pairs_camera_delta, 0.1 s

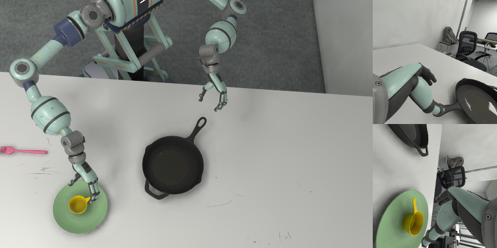R -407 261 1562, -40 80 44, 86 50 -13, 94, tips 15 -8 124, 21 101 126, 4 101 126, -13 102 122. L 97 -87 1690, -41 79 46, -84 -52 14, 62, tips 15 -8 124, 21 -85 126, 4 -85 126, -12 -86 122. Camera 1685, 9 -41 -91

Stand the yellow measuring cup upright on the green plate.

R: position x=+8 y=-19 z=-24 rotation rx=+0.1 ry=+0.0 rz=+0.0 grip=-1 thumb thumb_x=+0 thumb_y=+1 thumb_z=+0 index index_x=+0 index_y=+0 index_z=+0 middle middle_x=+0 middle_y=+0 middle_z=+0 ring ring_x=+0 ring_y=+0 ring_z=+0 | L: position x=+0 y=+0 z=+0 grip=+1 thumb thumb_x=+0 thumb_y=+0 thumb_z=+0 index index_x=+0 index_y=+0 index_z=+0 middle middle_x=+0 middle_y=+0 middle_z=+0 ring ring_x=+0 ring_y=+0 ring_z=+0
